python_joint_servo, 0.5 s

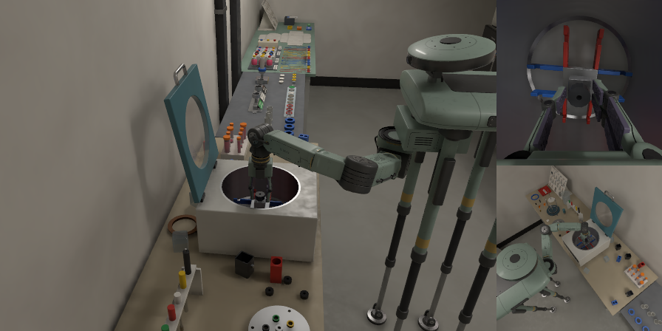R joints -67 108 85 105 71 90 47, 696 100 157, 0 0 -100, -100 -7 0, 44. Torso joints 598. Base. Camera 579 1344 1036, 11 -85 -52, -99 -12 0
arm.servo_j([-1.162, 1.894, 1.490, 1.825, 1.241, 1.566, 0.828])
arm.gripper.move(0.044)
torso.move(0.598)
base.move(0.000, 0.000, 0.000)

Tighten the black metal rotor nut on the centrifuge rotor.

arm.servo_j([-1.165, 1.910, 1.501, 1.822, 1.225, 1.551, -0.279])
torso.move(0.597)
